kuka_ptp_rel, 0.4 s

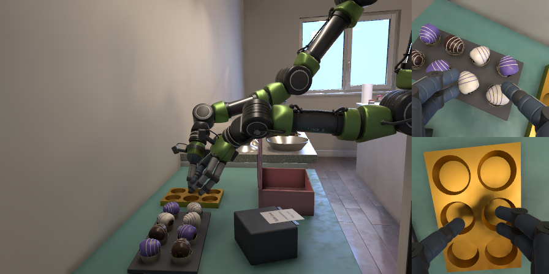R joints -12 33 45 40 -61 93, 672 -37 50, 14 -2 -99, -14 -99 0, 37, tips 0 -28 145, 12 26 147, -12 26 147. L joints -3 3 93 35 -52 82, 640 166 127, 62 16 -77, 26 -97 0, 51, tips 0 35 145, 12 -34 146, -12 -34 146. Torso joints 786. Base. Camera 567 939 394, 6 -98 -18, -100 -5 -4

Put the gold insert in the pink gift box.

R: PTP_REL {A1 -0.05, A2 3.22, A3 -9.83, A4 2.85, A5 4.93, A6 -5.23}
R: GRIP(37.7)
L: GRIP(51.5)
